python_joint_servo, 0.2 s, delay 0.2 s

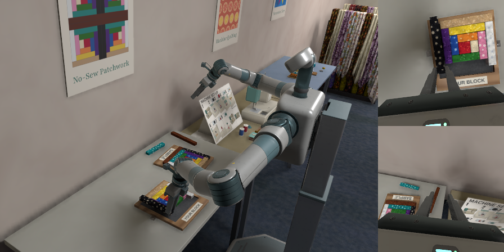R joints 77 43 -60 114 -123 97 60, 695 -237 313, 57 0 -82, -1 -100 0, 45. L joints 69 88 -94 128 -116 62 44, 423 476 63, 21 -1 -98, -5 -100 0, 26. Torso joints 744. Base. Camera -167 1520 1106, 40 -79 -46, -87 -48 7
right.servo_j([1.340, 0.756, -1.053, 1.985, -2.150, 1.688, 1.041])
right.gripper.move(0.045)
left.servo_j([1.202, 1.536, -1.649, 2.228, -2.023, 1.075, 0.760])
left.gripper.move(0.026)
torso.move(0.744)
base.move(0.000, 0.000, 0.000)

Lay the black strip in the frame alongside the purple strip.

left.servo_j([1.193, 1.530, -1.654, 2.223, -2.036, 1.065, 0.768])
left.gripper.move(0.021)
